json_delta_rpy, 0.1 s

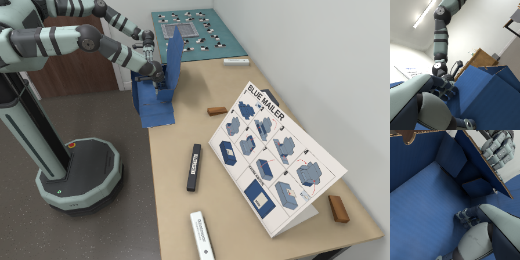R 582 -18 796, 1 -4 -100, 17 98 -3, 81, tips 13 -7 104, 18 87 105, 2 89 105, -10 87 102. L 537 121 865, -1 -63 -77, 2 77 -63, 55, tips 13 -10 105, 18 -78 106, 4 -77 105, -10 -79 102. Base. Camera 598 -1027 1511, 12 69 -71, 99 -16 1

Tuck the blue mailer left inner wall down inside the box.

{"right": {"position": {"x": 0.1, "y": -0.4, "z": 20.5}, "rotation": {"roll": 0.6, "pitch": -0.2, "yaw": -0.1}, "middle": {"middle_x": 1.2, "middle_y": -2.9, "middle_z": 0.3}}, "left": {"position": {"x": 0.8, "y": 0.5, "z": -0.5}, "grip": 0.84, "middle": {"middle_x": 0.1, "middle_y": -1.1, "middle_z": 0.8}}}
